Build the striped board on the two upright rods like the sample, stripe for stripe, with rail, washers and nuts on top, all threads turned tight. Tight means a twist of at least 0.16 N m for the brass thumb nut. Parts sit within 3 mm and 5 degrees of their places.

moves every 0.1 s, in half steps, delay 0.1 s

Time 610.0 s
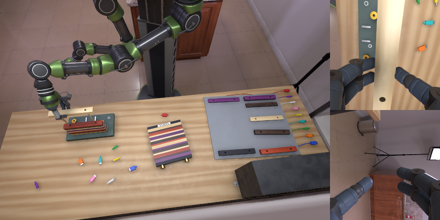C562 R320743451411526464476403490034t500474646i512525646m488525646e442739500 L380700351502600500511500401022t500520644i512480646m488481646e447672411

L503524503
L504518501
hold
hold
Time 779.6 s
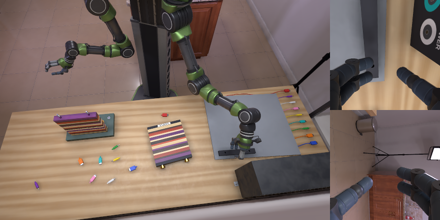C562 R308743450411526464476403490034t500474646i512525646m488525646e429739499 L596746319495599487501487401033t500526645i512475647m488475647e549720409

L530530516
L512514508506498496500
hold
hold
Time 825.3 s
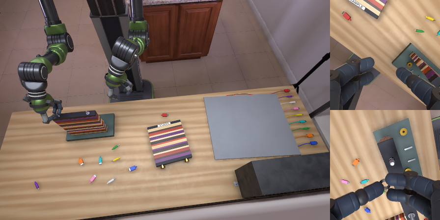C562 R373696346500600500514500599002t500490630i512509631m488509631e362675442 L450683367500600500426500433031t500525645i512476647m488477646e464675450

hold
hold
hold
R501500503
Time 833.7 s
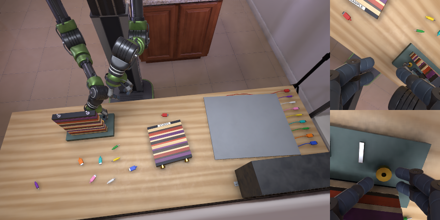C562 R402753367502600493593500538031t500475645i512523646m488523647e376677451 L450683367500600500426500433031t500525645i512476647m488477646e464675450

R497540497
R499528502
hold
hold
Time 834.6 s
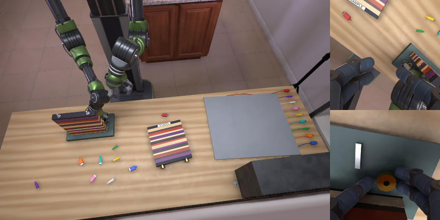C562 R402760366503600494593500537031t500475645i512523646m488523647e377675447 L450683366500600500426500433031t500525645i512476647m488477646e464675450

Rm500495500
Rt500504500i500495500m500496500
Rt500501500i500500501m500499500
Rt500509497i500493498m500492498
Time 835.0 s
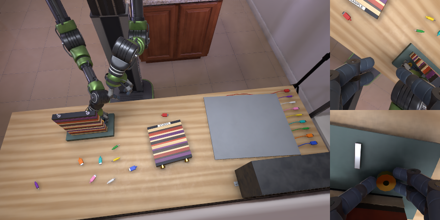C562 R402760366503600494593499537022t500480646i512520647m488519647e377675447 L450683367500600500426500433031t500525645i512476647m488477646e464675450

Rt500518492i500486495m500485494
Rt500521490i500483493m500482493
R497488501t500517492i500486494m500484493
R499468504t500515494i500487495m500485494
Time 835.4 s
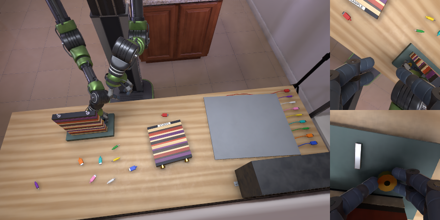C562 R402760366503600495593499537018t500483644i512518646m488518647e377675447 L450683366500600500426500433031t500525645i512476647m488477646e464675450

R499440510t500511497i500490497m500488496
R499414521500498500500
R498392525t500513495i500489496m500487495
R500374519502498501500t500515494i500488496m500486495
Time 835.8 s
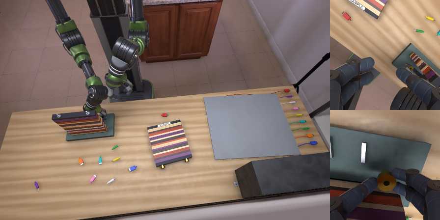C562 R402749367503600494593500537018t500482645i512518646m488517646e375677451 L450683366500600500426500433031t500525645i512476647m488477646e464675450

R503362511504498501500t500516493i500487495m500485494
R503356505506496502500
R504356501506496502500
R504356499t500515494
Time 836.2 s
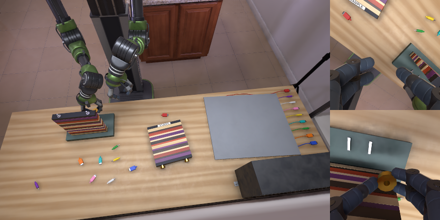C562 R402726369502600496592499539018t500483644i512518646m488517646e374679454 L450683367500600500426500433031t500525645i512476647m488477646e464675450

R506358496506496502500
R507360485
R507384460505496504500
R510422425
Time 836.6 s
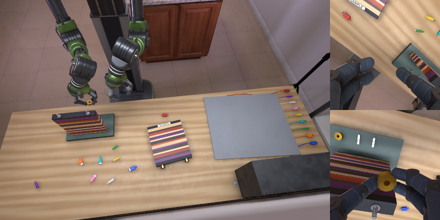C562 R403701367501600499591499541018t500483644i512518646m488517646e377675448 L450683366500600500426500433031t500525645i512476647m488477646e464675450

R512460407
R510484413
R508494439500500500500
R504498470
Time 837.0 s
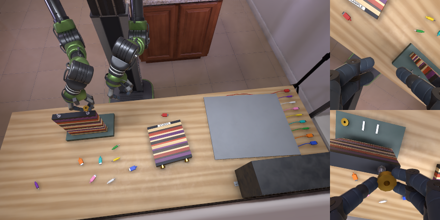C562 R405694353500600501591500541018t500483644i512518646m488517646e383665434 L450683366500600500426500433031t500525645i512476647m488477646e464675450

R501498492
Rt500510497i500491497m500489496
hold
hold
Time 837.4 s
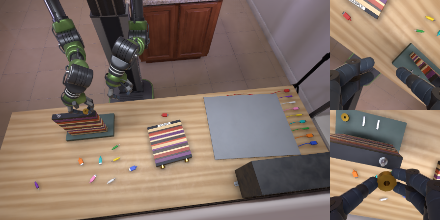C562 R406694350500600500591500542018t500482645i512518646m488517646e384662432 L450683367500600500426500433031t500525645i512476647m488477646e464675450

R490506511497500495500
R482512521496500492500
R482518523496500492500
R485518518
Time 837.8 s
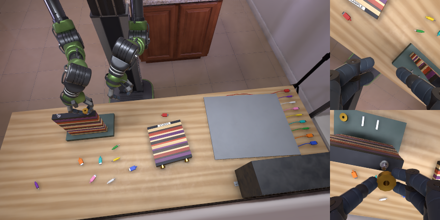C562 R404696352503600499591498542018t500482645i512518646m488517646e382664433 L450683366500600500426500433031t500525645i512476647m488477646e464675450

R492518512
R496516505
R499512502t500510497i500492498m500490497
R499506502
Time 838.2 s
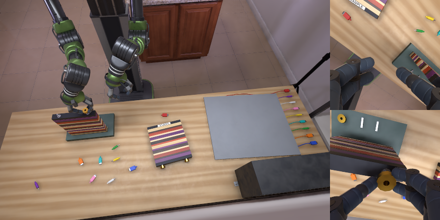C562 R403699353504600498591497542019t500482645i512518646m488517646e380667436 L450683367500600500426500433031t500525645i512476647m488477646e464675450

hold
hold
Rt500509497i500493498m500491497
hold
Rt500508497
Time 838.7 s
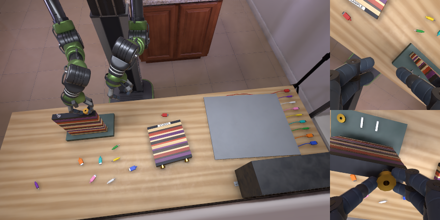C562 R403700353504600498591497542019t500482645i512518646m488517647e380668436 L450683366500600500426500433031t500525645i512476647m488477646e464675450

R499500502m500492497
R499506502
R499512504
hold
R499504504498500499500
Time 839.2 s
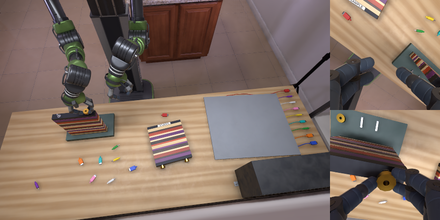C562 R403701353504600498591497542019t500482645i512518646m488517646e380668437 L450683366500600500426500433031t500525645i512476647m488477646e464675450

hold
hold
hold
Rt500505499i500497499m500496499
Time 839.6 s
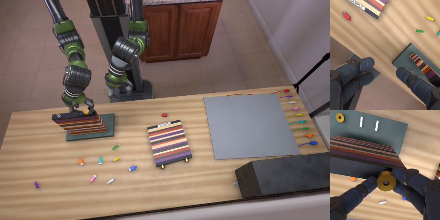C562 R403701354504600498591497542021t500481645i512519647m488518647e380668437 L450683366500600500426500433031t500525645i512476647m488477646e464675450

Rt500501500i500500501m500499500
Rt500498500i500502500m500502500
Rt500497500i500503500m500503500
Rt500496500i500504500m500504500
Ri500503500
Ri500503500m500503500
Rt500499500
Rt500499500
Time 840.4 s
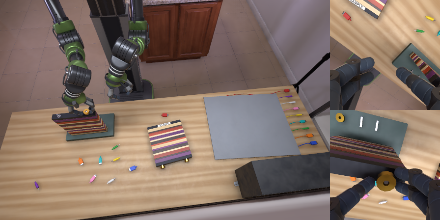C562 R403701354504600498591497542029t500477645i512523647m488522647e380668437 L450683366500600500426500433031t500525645i512476647m488477646e464675450

hold
R496486505
R494464513500498500500
R481456538500496500500
R463466578500494500500
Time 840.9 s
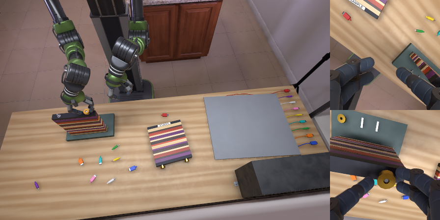C562 R403698354504600498591497542031t500476645i512524647m488523647e380668437 L450683366500600500426500433031t500525645i512476647m488477646e464675450

R442500599502490501500
R424540595501486503500
R413576566501484503500
R411602532501484503500
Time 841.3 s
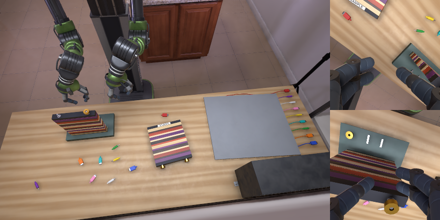C562 R393699369504600498588498548031t500476645i512524647m488523647e373676448 L450683367500600500426500433031t500525645i512476647m488477646e464675450

R413616507501482503500
R415624495501482503500
R417624491501482504500
R418624494501482504500
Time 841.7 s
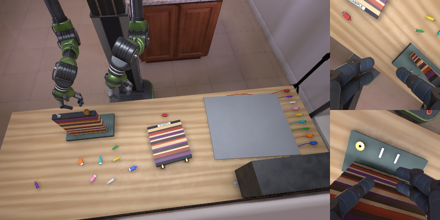C562 R377720370502600500582498557031t500476645i512524647m488523647e364683460 L450683366500600500426500433031t500525645i512476647m488477646e464675450

R420622494499482504500
R427624497499484502500
R441612495499488502500
R457592496499492502500
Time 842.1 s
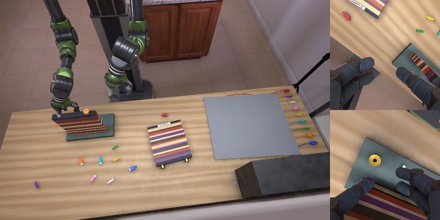C562 R363744369501600501576499565031t500476645i512524647m488523647e359684465 L450683367500600500426500433031t500525645i512476647m488477646e464675450

R473562497
R487532500
hold
hold
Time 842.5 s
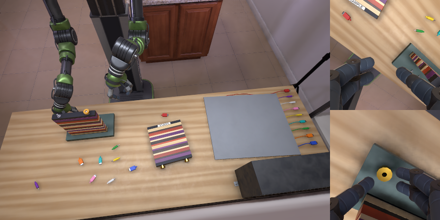C562 R359752368500600501574500567031t500476645i512524647m488523647e358684465 L450683366500600500426500433031t500525645i512476647m488477646e464675450

hold
hold
R501516498
R501532492498500499500
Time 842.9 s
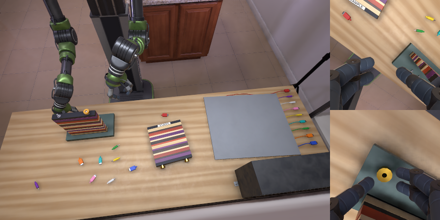C562 R359752368500600500574500567031t500476645i512524647m488523647e358684465 L450683367500600500426500433031t500525645i512476647m488477646e464675450

R501542492
R499540496
R500526500
hold
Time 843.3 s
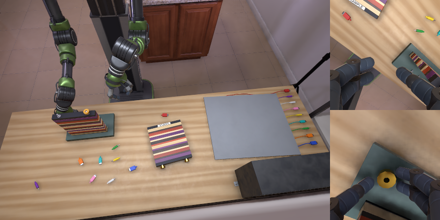C562 R359759367500600500574500567031t500476645i512524647m488523647e358684463 L450683366500600500426500433031t500525645i512476647m488477646e464675450

hold
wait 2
Rt500504500i500495500m500495500
Rt500505500
Rt500505500i500494500m500494500
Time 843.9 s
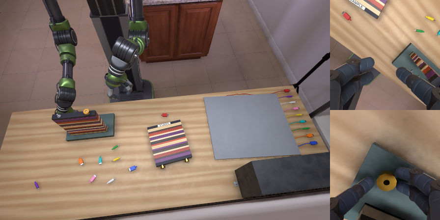C562 R359760367500600500574500567030t500476645i512523647m488523647e358684462 L450683366500600500426500433031t500525645i512476647m488477646e464675450

Rt500501500i500499500m500499500
Rt500506498i500494498m500495498
Rt500514494i500488496m500489496
R499496502t500519491i500484494m500485494
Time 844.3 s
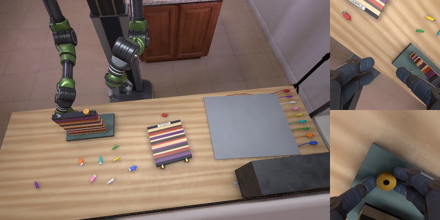C562 R360760367500600500574500567022t500480645i512520647m488518647e358684462 L450683366500600500426500433031t500525645i512476647m488477646e464675450

R501478504500498500500
R501454509500496500500t500517493i500484494m500485494
R504422520500490500500t500517493i500483494m500483494
R508396528500484500500i500482493
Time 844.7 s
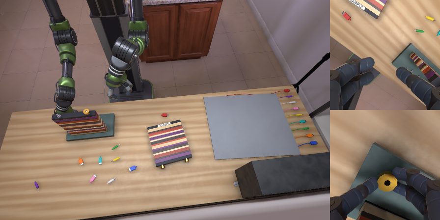C562 R359757367500600500574500567018t500483644i512519646m488517646e358684464 L450683366500600500426500433031t500525645i512476647m488477646e464675450

R514376528500474500500
R519362519500464500500
R521354511500458500500
R523352506500456500500
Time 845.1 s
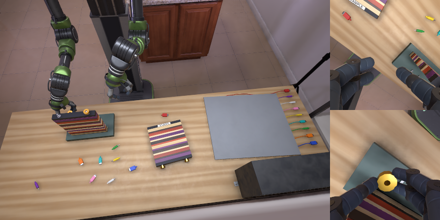C562 R361737371500600499564500577018t500483644i512519646m488517646e357686470 L450683367500600500426500433031t500525645i512476647m488477646e464675450

R523352506500454500500
R525354502502454501500
R526360485502454501500
R528372461500454500500
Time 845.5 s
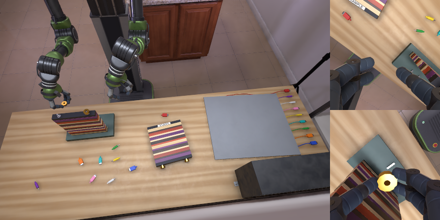C562 R366712372500600499541501591018t500483644i512519646m488517646e358685469 L450683366500600500426500433031t500525645i512476647m488477646e464675450

R529410425500460500500
R527450399500470500500
R523480400500480500500
R517492419500488500500
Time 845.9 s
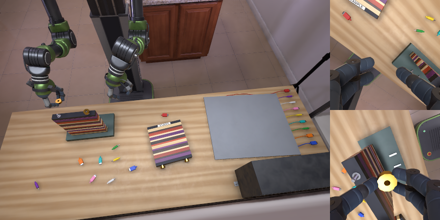C562 R371695361500600500518500598018t500483644i512519646m488517646e360681453 L450683367500600500426500433031t500525645i512476647m488477646e464675450

R510498453
R504498480498496499500
Rt500516494i500483494m500484494
hold
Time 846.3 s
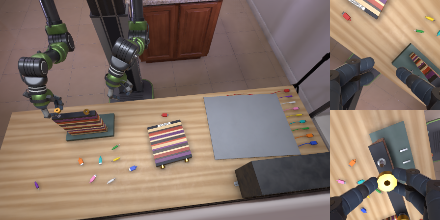C562 R373694350500600500512500599018t500483644i512519646m488517646e362676444 L450683366500600500426500433031t500525645i512476647m488477646e464675450

hold
hold
R488508498504500499500t500516494i500485494m500485494
R477516494507500498500m500486494
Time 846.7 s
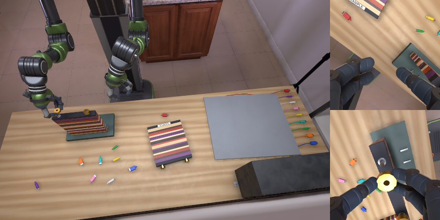C562 R373694350500600499512500599018t500482644i512518646m488517646e362676445 L450683367500600500426500433031t500525645i512476647m488477646e464675450

R474522496507500498500
R482522498
R491520501503500499500
R497516503
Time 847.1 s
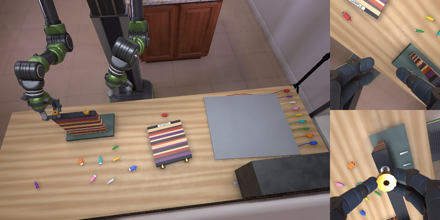C562 R369698349501600503512496599018t500482644i512518646m488516646e360676444 L450683366500600500426500433031t500525645i512476647m488477646e464675450

R499510502
hold
hold
hold
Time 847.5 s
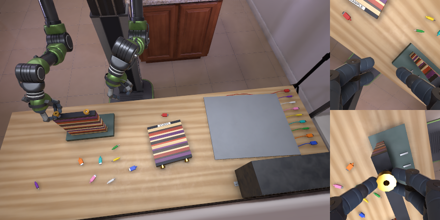C562 R369700349501600504512496599018t500482644i512518646m488516646e360676444 L450683366500600500426500433031t500525645i512476647m488477646e464675450

R499506504
R499512504
R499512504
hold
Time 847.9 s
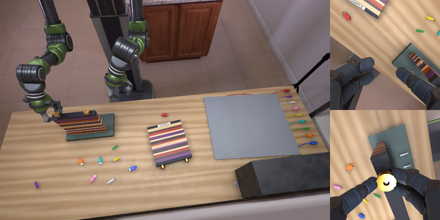C562 R369701349501600504512496599018t500482644i512518646m488516646e360676444 L450683366500600500426500433031t500525645i512476647m488477646e464675450

hold
R499500502t500512496i500489496m500490496 L474504496500496500500
Rt500504499i500496499m500497499 L445510488500492500500
Rt500499500i500501500m500501500 L409516476500486500500
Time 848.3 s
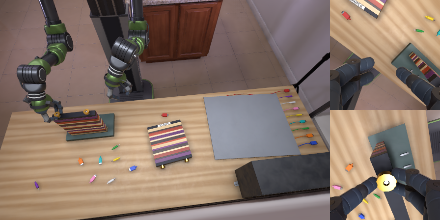C562 R369702349501600504512496599018t500482644i512518646m488517646e360677445 L448683366500600500426500432031t500525645i512476647m488477646e463675450

Rt500498500i500502500m500502500 L384520469500482500500
R499498502496500501500t500497500i500503500m500503500 L368524464500478500500
R499496504493498502500t500497500i500503500 L362526464498478499500
R499496504493498502500t500498500m500502500 L364532465498480499500
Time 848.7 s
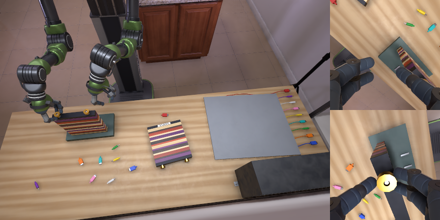C562 R369702349501600503512497599024t500479645i512521646m488520646e360677445 L428687360500600501434501425031t500525645i512476647m488477646e456674448

L371534469497482501500
L394532475497486501500
L422528482497490501500
L457516490
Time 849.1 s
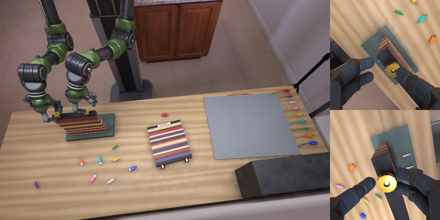C562 R368702349500600500511500599027t500478645i512522647m488521646e360677446 L407693354500600501442501418031t500525645i512476647m488477646e446670445

L482508498
hold
hold
hold
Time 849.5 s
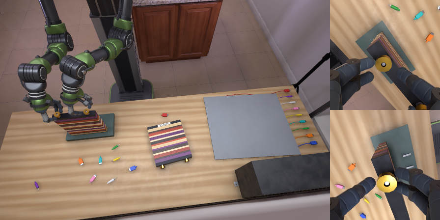C562 R369702349500600500511500599027t500478645i512522647m488521646e360677446 L403695353500600500443500418031t500525645i512476647m488477646e443669444

Rm500501500
Rt500499500i500501500m500502500 L502498501500498500500
Rt500498501 L502500501
L502512501
L501526503
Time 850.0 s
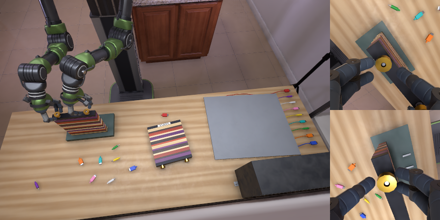C562 R368702349500600500511500599029t500477645i512523647m488523646e360677446 L403695353500600500444500417031t500525645i512476647m488477646e443669444

L501534503
L501532503
L501522503
hold
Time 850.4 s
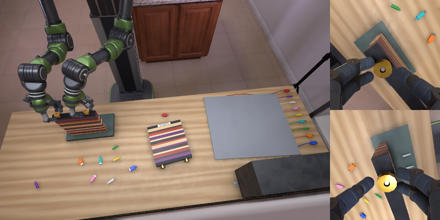C562 R369702349500600500511500599031t500476646i512523647m488523646e360677446 L403700353500600500444500417031t500525645i512476647m488477646e444669445

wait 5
L503498503
hold
hold
hold
R501498503500504500500t500505500i500496500m500496500 L501498503500504500500t500496500i500504500m500504500
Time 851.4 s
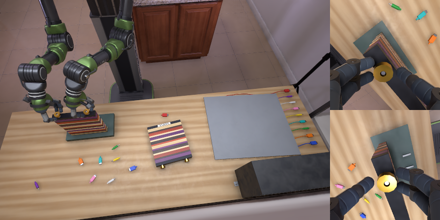C562 R369702349500600500511500599031t500476646i512523647m488523646e360677446 L404701353500600500444500417031t500525645i512476647m488477646e444670445

R501498503500510500500i500495500 L501498503500510500500t500495500i500505500
R502498501500522500500t500506500i500495500m500496500 L501498503500522500500t500495500i500505500m500505500
R501500503500540500500t500504500i500495500m500496500 L501498503500538500500t500495500i500505500m500505500
R501500503500572500500t500504498i500497499m500497499 L501500503500570500500t500497499i500502499m500502499
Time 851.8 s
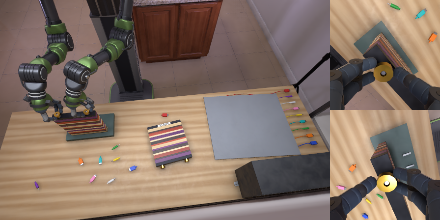C562 R369702349501600500519499598022t500481646i512519647m488520647e360677446 L403701353500600500438500422023t500520646i512481647m488480647e444669445

R501502503500602500500t500512495i500491497m500491497 L501502503502600501500t500491496i500507497m500506497
R501500503499622502500t500519492i500487495m500486495 L501500503501622503500t500486494i500511496m500510496
R501500503499630502500t500517493m500487496 L501500503501630503500t500484493i500511496m500511496
R501498503501632503500t500517493i500487495m500487495 L503498503499632502500t500481491i500514495m500514495
